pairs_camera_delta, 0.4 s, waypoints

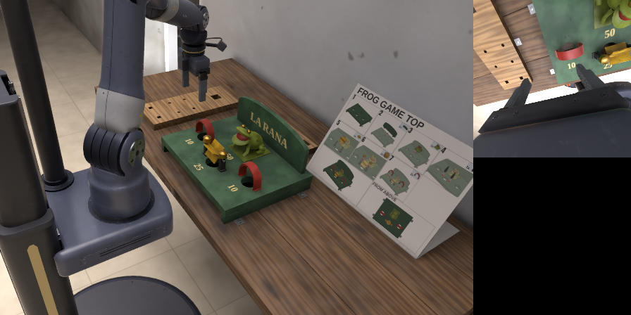R -132 -207 1323, -6 80 60, 55 53 -65, 94. Base. Camera 832, 7 -80 -60

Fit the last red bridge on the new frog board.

done
